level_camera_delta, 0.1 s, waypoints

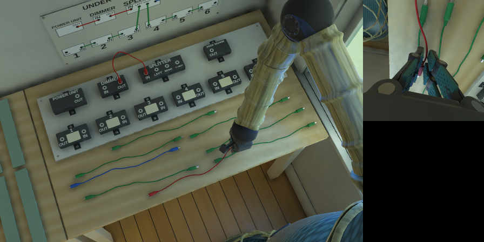R 209 1519 477, 2 100 8, -30 -7 95, 11. Camera 1571, 0 94 35, 100 0 0

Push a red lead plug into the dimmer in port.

R477490523509511506489
